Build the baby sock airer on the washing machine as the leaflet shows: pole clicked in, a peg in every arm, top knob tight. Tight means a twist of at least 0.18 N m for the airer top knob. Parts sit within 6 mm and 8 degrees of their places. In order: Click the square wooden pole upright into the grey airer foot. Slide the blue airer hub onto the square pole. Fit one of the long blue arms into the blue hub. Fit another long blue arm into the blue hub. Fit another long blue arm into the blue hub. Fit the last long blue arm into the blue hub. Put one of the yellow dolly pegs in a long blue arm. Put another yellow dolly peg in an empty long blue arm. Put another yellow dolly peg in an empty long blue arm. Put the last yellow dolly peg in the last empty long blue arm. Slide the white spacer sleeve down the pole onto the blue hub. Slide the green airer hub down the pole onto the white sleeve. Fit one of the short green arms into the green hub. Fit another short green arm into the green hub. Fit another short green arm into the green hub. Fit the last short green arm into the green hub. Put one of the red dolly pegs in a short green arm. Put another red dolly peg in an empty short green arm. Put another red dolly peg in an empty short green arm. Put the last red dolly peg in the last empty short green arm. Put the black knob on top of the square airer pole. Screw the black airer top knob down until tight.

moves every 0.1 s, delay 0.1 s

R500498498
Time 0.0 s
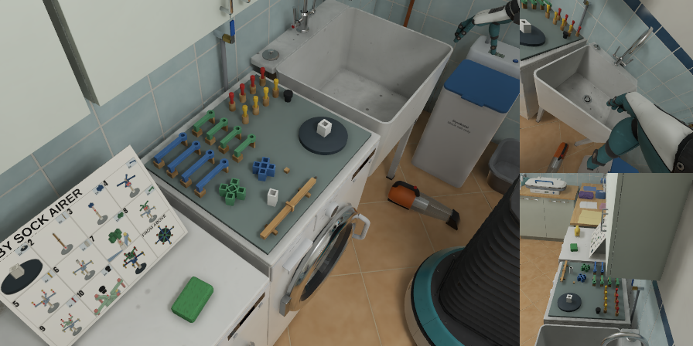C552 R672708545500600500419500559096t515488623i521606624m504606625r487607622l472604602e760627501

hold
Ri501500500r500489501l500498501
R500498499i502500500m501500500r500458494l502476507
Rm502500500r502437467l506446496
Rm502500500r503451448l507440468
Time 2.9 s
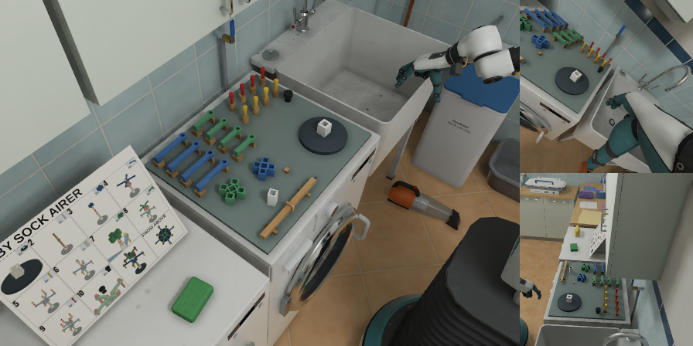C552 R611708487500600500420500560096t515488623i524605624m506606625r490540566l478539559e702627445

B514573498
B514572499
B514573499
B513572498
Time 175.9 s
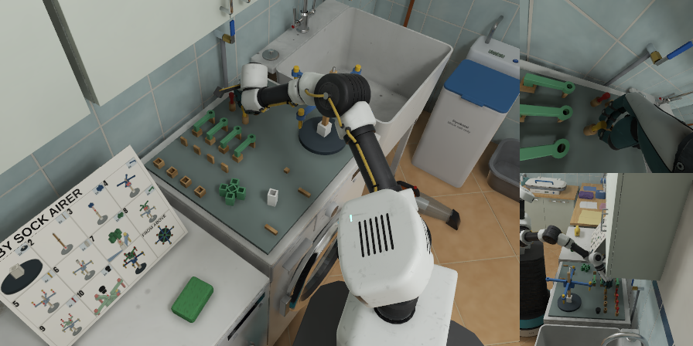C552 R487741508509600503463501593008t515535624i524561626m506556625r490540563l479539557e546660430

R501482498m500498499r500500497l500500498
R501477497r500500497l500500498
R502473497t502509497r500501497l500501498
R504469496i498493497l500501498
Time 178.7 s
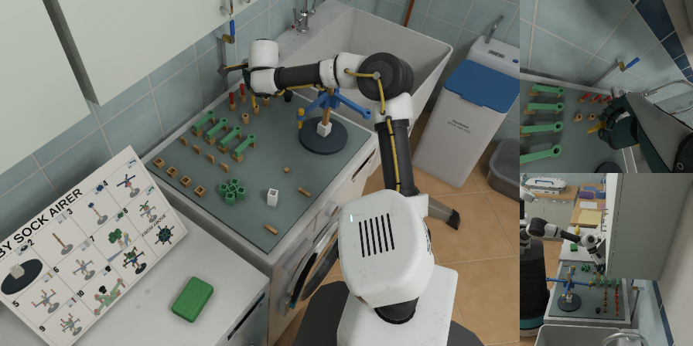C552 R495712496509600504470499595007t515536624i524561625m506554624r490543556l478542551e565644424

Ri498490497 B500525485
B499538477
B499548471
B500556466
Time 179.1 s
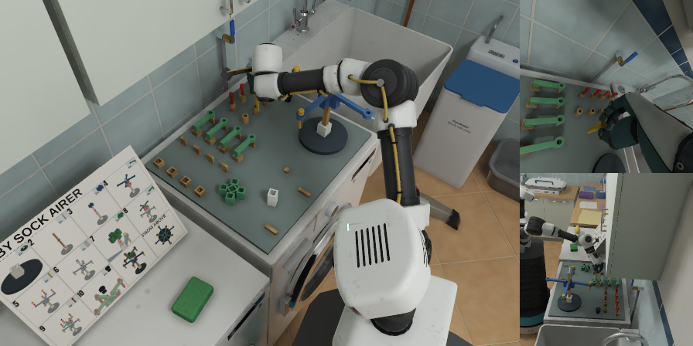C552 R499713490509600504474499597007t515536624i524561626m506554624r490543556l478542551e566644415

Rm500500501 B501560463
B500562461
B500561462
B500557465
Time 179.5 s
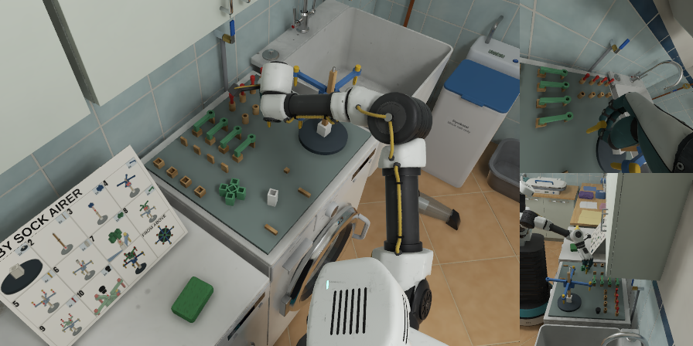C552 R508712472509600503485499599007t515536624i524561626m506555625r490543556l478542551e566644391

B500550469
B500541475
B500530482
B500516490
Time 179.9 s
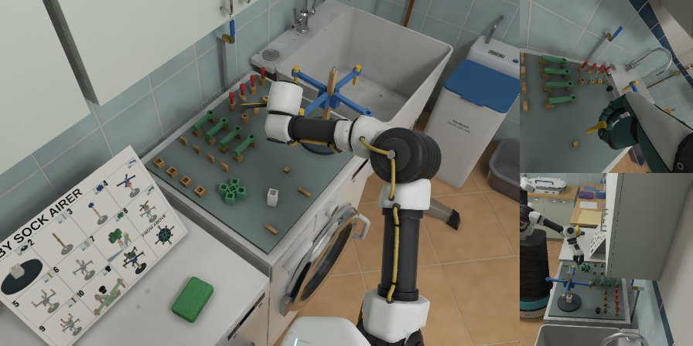C552 R514712457510600502494498600007t515536624i524561626m506555625r490543556l478542551e564644371

Rt503510497i498489496m500499499
hold
hold
hold
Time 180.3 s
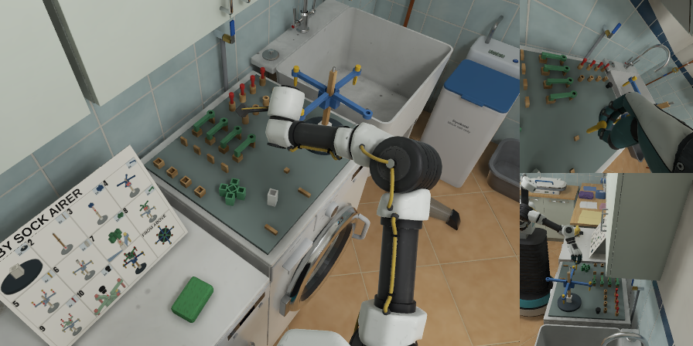C552 R515713455510600502496499600007t515536624i524561626m506555625r490543556l478542551e564644367

hold
hold
hold
hold
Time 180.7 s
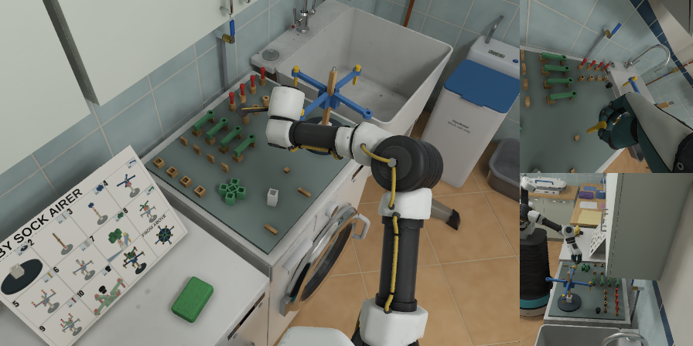C552 R515712454510600502496499600007t515536624i524561626m506554625r490543556l478542551e564644367

hold
hold
hold
R509490499500503500500
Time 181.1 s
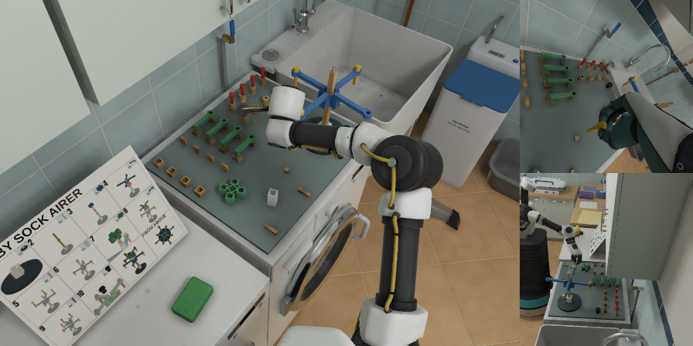C552 R515712454510600502496499600007t515536624i524561626m506554625r490543556l478542551e564644367

R520481501500506500500
R533472504499510501500
R542469506499513501500
R548469509500514501500
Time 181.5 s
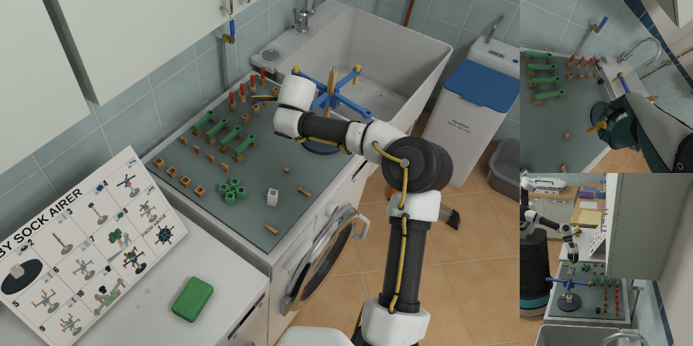C552 R524705456509600500506500600007t515536624i524561626m506554625r490543556l478542551e568644366

R550472511501515501500m500500501
R552475512501515501500
R552477512502515500500
R553479511502515500500
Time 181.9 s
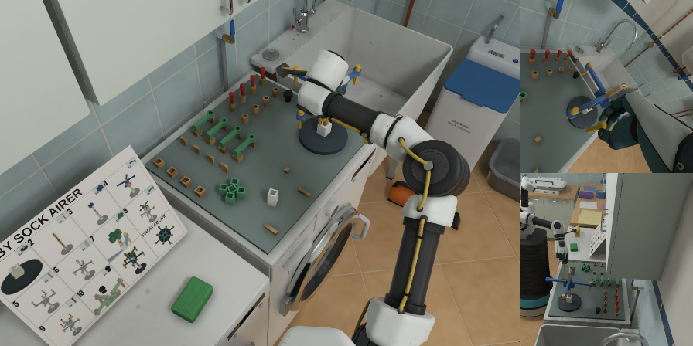C552 R545695461506600499526499596007t515536624i524561626m506555626r490543556l478542551e577647366

R555480510503516501500
R554485509503515501500
R551491508502515500500
R539499506501512500500
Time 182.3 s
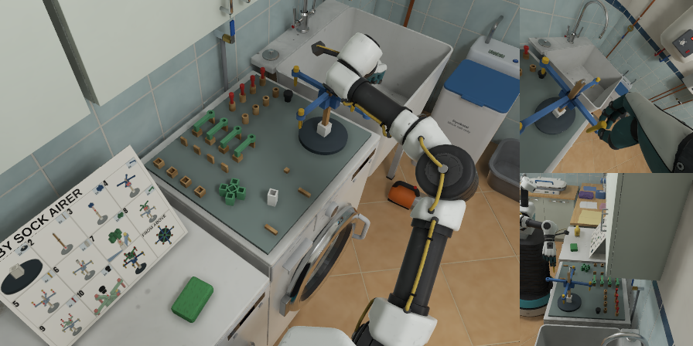C552 R566688466505600501546497589007t515536624i524561626m506555626r490543556l478542551e583651367

R526504504501509500500
R512503501501505500500
R504500499
hold
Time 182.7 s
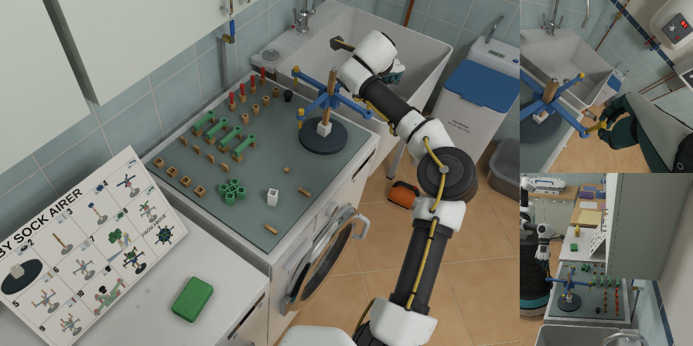C552 R576690468504600501556496583007t515536624i524561626m506555626r490543556l478542551e585655368

hold
R500501498499500499500
R500503498
R500504498499500500500
R500504498
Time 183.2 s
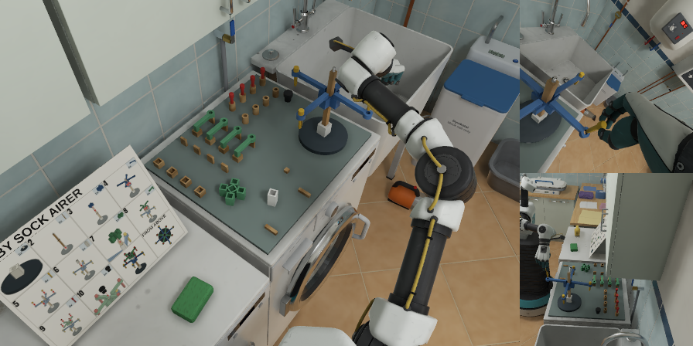C552 R576690468505600501556497583007t515536624i524561626m506555626r490543556l478542551e585655369

R501504498
R500504498
R500504498
R500504498
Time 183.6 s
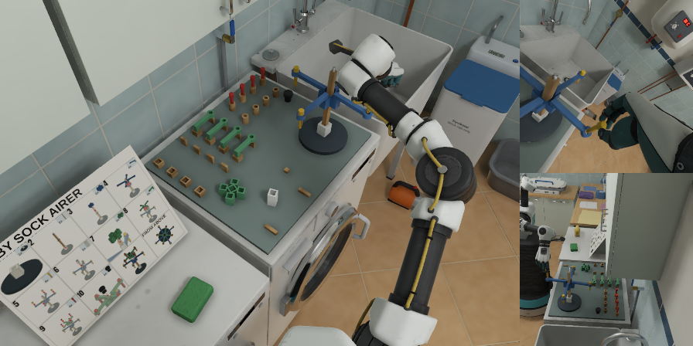C552 R576693469505600500556497583007t515536624i524561626m506555626r490543556l478542551e585656369

R500502497
hold
hold
hold
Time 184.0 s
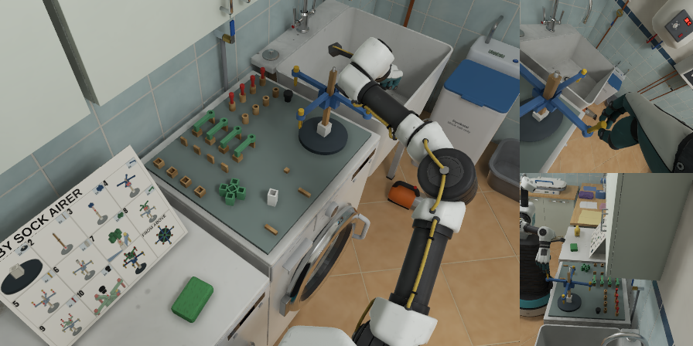C552 R576694469505600500556497583007t515536624i524561626m506555626r490543556l478542551e586657369

R500506498t503510497m500499499
R500513498501500501500
R501519497
R501519497501500501500
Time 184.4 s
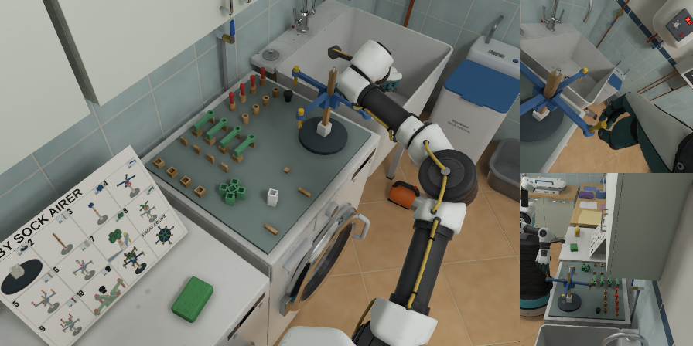C552 R575697469505600500556497583007t515536624i524561626m506554625r490543556l478542551e588659370

R501517497
R500513497501500500500
R499509497501501500500
R498506496501502500500
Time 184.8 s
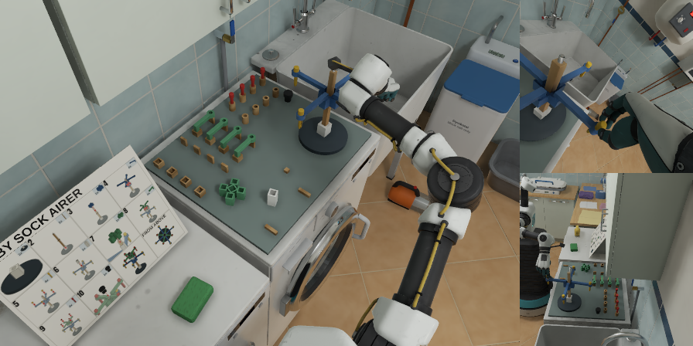C552 R576705468504600501556497583007t515536624i524561626m506554625r490543556l478542551e593665370

R499502496
hold
hold
Rt502507498i499492498
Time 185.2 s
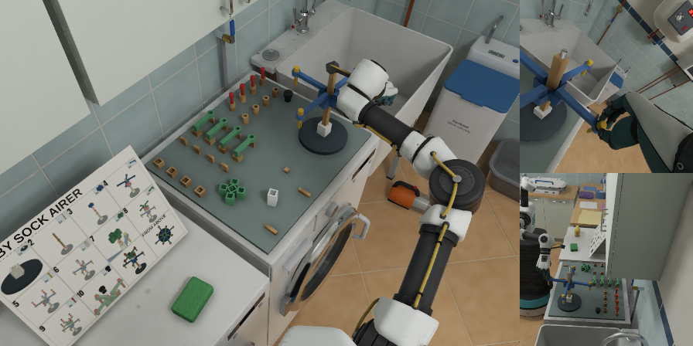C552 R575707468504600502557496582007t515536624i524561626m506554625r490543556l478542551e594667370

R500497498t501502499i500497499
Rt500499500i500501500m500501500
R500495498t500497500i499503500m500504500
R500487498t500495500i500505500m500506500
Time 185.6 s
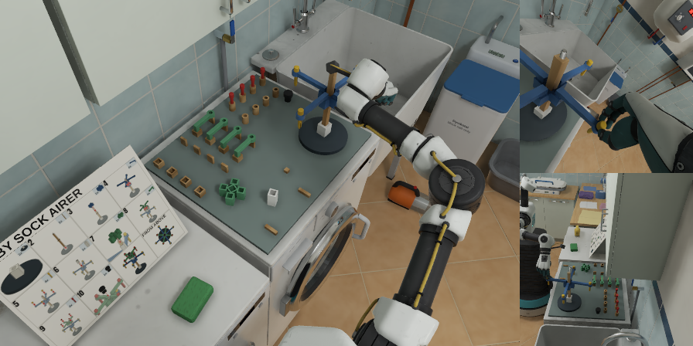C552 R575707468504600502557496582009t515534624i524561626m506555625r490543556l478542551e593666370

R497479497t500484500i499516499m500519500r500500503l500498504
R482479494502498500500i500512499m500517500r500499504l500499503
R466486490503496499500t500491500i500507500r500498507l501498505
R455498486502495498500r500499504l500500503
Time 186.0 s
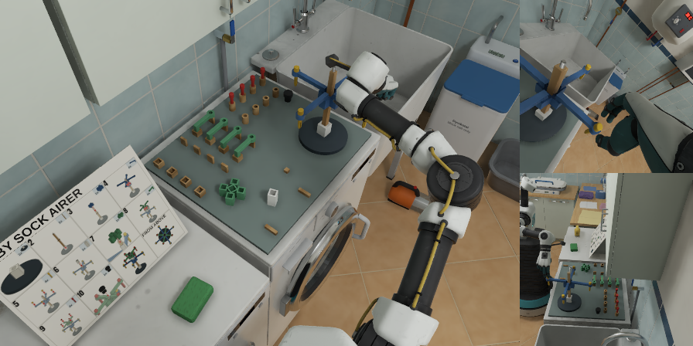C552 R573701467504600503557495582037t515521624i524575625m506571625r490542559l478540554e591662370

R452507484501495499500r500501503l500500503
R451514481500495500500r500500502l500500502
R453516478499495501500r500500502
R455518476499495501500l501500501
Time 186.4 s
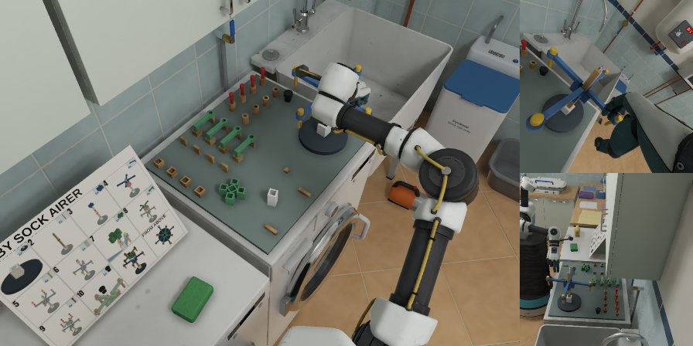C552 R554703462505600505551493586042t515519624i524576626m506575625r490542564l478540558e586656369

R457519474499494501500r500499501l501500501
R459520472499494501500r500499501
R460522470499494501500r500499501l500499501
R462523469498494501500
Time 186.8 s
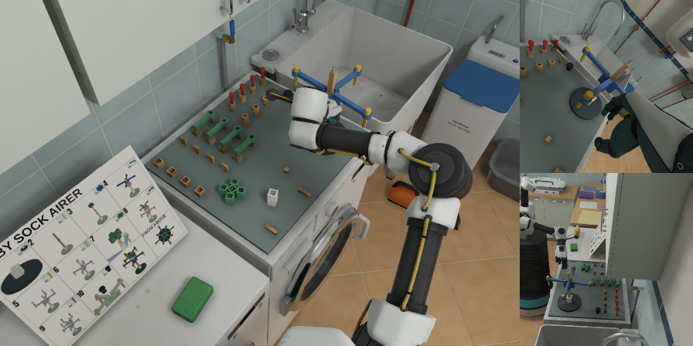C552 R536712452505600504544494590042t515519624i524576626m506575625r490540565l479540559e581651368

R464524468498495501500
R466524467498495502500
R468526466499495502500
R471526467499495502500
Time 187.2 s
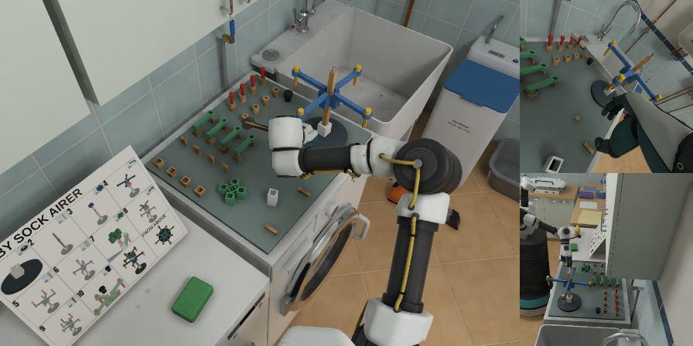C552 R521722439503600503537496593042t515519624i524576626m506575625r490540566l478539560e573647367

R474527470498495502500
R481522478
R488517485499498501500
R494509492
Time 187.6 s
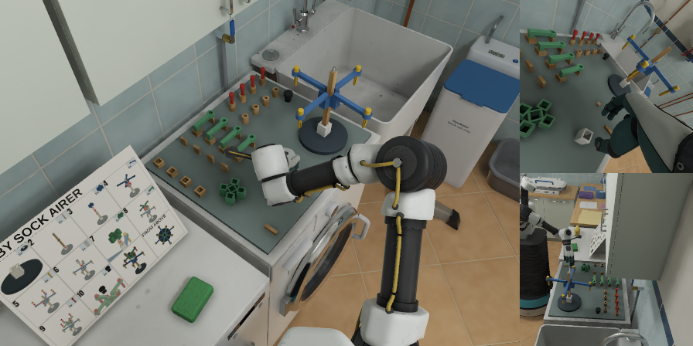C552 R511733428501600501532499595042t515519624i524576626m506575625r490540566l478539560e565644367

hold
hold
hold
hold
hold
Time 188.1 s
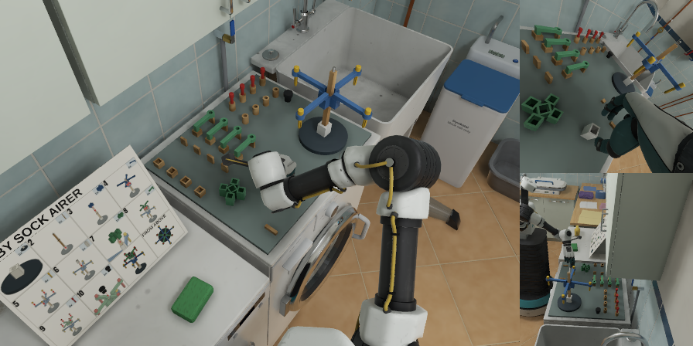C552 R509736426501600501531499595042t515519624i524576626m506575625r490540566l478539560e563644368

R500498500
hold
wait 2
R500507498500499500500
R500516498
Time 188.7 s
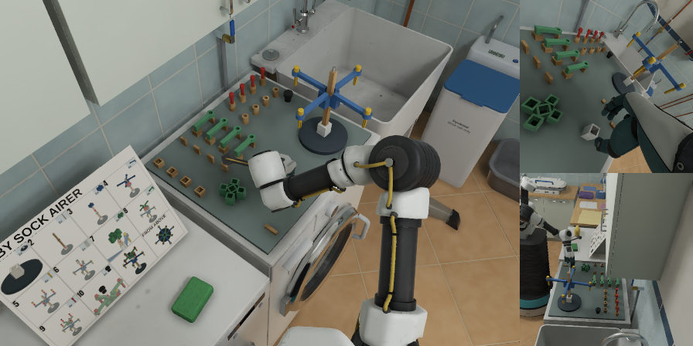C552 R509736427501600500531499595042t515519624i524576626m506575625r490540566l478539560e563644368

R501521498
R501520499
R500518499500499501500
R500514498
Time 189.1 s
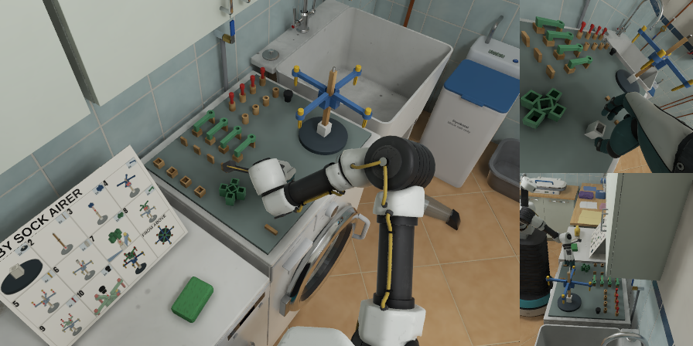C552 R509744427501600500530500595042t515519624i524576626m506575625r490540566l478539560e562649371

R500508498
hold
hold
hold
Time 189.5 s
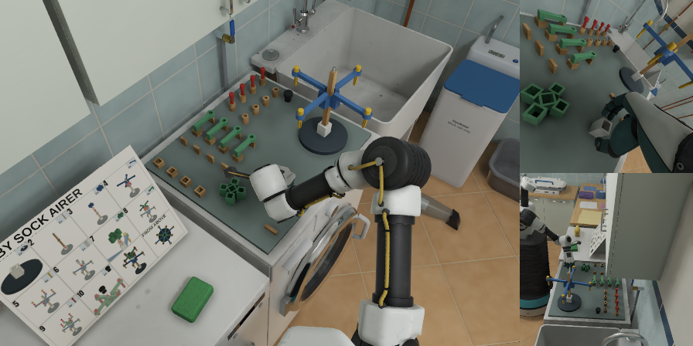C552 R509748426500600500529500596042t515519624i524576626m506575625r490540566l478539560e562651372

Rt500505500i500494500m500496500
hold
Rt500505500i500494500m500495500
Rt500504500i500494500m500496500
Rt500504500i500494500m500496500
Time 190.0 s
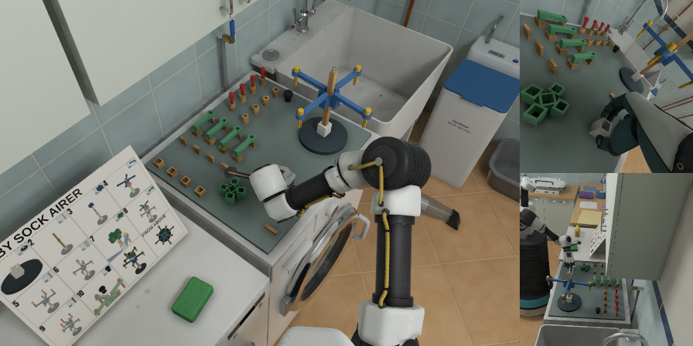C552 R509748426500600500529500596032t515523624i524570626m506571625r490540566l478539560e562651372

Rt500504500i500494500m500496500
Rt500504500i500494500m500496500
Rt500502500m500496500
Rt501500500i499499499m500495500
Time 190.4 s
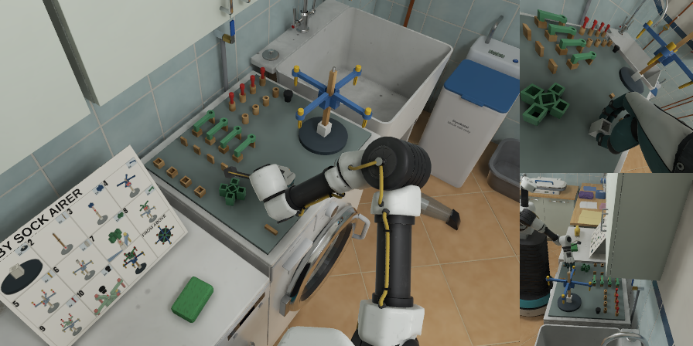C552 R509748426500600500529500596023t515527625i524563626m506566625r490540566l478539560e562651372

Rt501503499i499496499m501500500
Rt501509498i499495499m500499499r500500499l501500499
Rt501513497i499493498m500498498r500500497l501500497
R500495499t501514497i499492498m500496498
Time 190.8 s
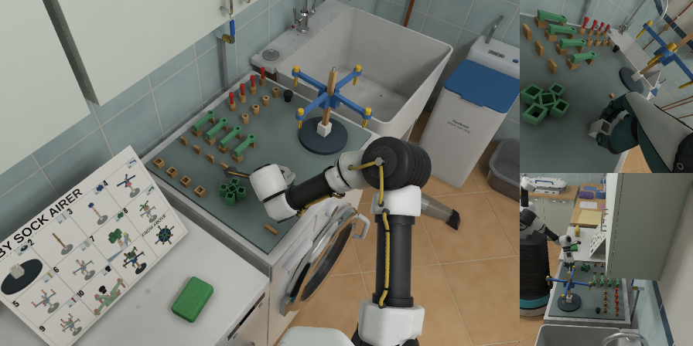C552 R509748426500600500529500596022t515527625i524562626m506564625r490540566l479539559e562651372

R500489499r500500497l501500497
R500482498m500495499r500500497
R500476498r500500497l501501498
R500474498r500500497l500500498
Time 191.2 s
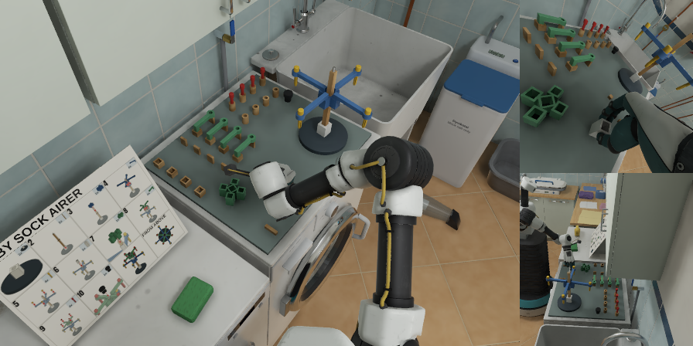C552 R509745427500600500529500596020t514528624i524562626m507564625r490540562l479539556e563650371

R500475499
R500481499t502512497r500501497l500500498
hold
R500496499
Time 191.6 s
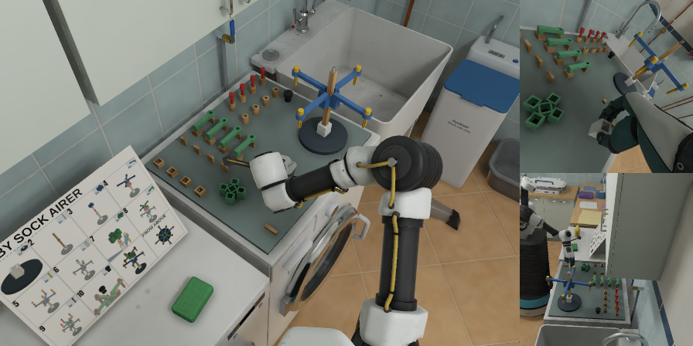C552 R509736426500600500529500596020t514528625i524562626m507564625r490540559l479539553e565645368

Rm499495498r499501499l500501499
hold
hold
Rr500502499l500501499 B499495504
